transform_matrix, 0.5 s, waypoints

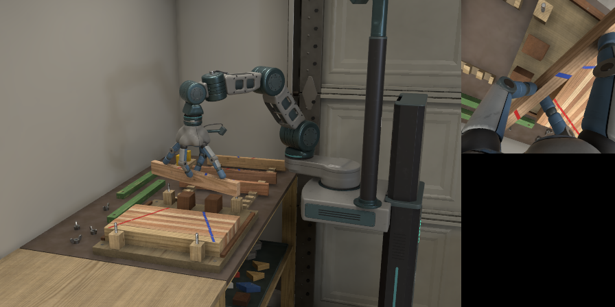R 478 342 172, 3 0 -100, 22 98 0, 13, tips 0 -16 156, 118 0 143, 0 16 157, -119 0 142. Base. Camera -253 1741 679, 38 -88 -27, -92 -39 -1
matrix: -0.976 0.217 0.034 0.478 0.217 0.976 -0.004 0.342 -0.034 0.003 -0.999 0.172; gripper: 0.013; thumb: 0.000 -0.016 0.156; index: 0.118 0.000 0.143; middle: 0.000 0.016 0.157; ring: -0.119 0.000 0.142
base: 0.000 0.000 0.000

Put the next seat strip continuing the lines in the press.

matrix: -0.997 -0.066 0.045 0.474 -0.066 0.998 0.004 0.395 -0.045 0.001 -0.999 0.108; gripper: 0.000; thumb: 0.000 0.008 0.142; index: 0.112 0.000 0.147; middle: 0.000 -0.022 0.128; ring: -0.113 0.000 0.147
